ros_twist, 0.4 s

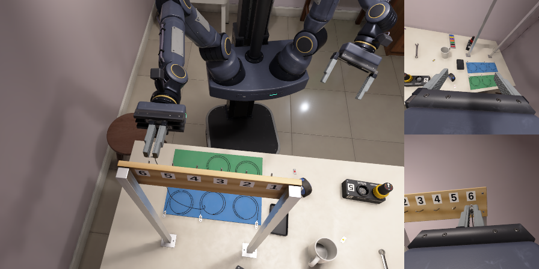R 696 -405 1412, 97 -19 14, -20 -98 0, 9. L 446 147 1248, 64 -49 -60, -42 -87 26, 110. Base. Camera 979 -308 1957, -50 2 -87, 8 100 -3

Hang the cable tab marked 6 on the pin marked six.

right_twist: {linear: {x: 0.023, y: -0.003, z: -0.014}, angular: {x: -0.01, y: -0.08, z: 0.00}}
right_gripper: {position: 0.000}
left_twist: {linear: {x: 0.000, y: 0.000, z: 0.000}, angular: {x: 0.00, y: 0.00, z: 0.00}}
left_gripper: {position: 0.110}
cmd_vel: {linear: {x: 0.000, y: 0.000}, angular: {z: 0.000}}
